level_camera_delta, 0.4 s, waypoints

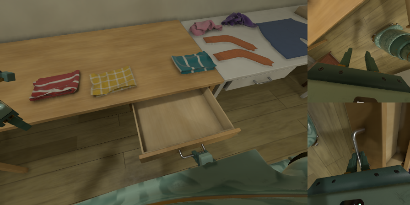R 196 670 150, -16 76 63, -20 -65 73, 12. L -433 401 189, -1 100 0, 86 0 -50, 39. Base. Head -15 56. Camera 1393, 0 83 56, 100 0 0

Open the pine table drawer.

R501499488499500501494 L500500499
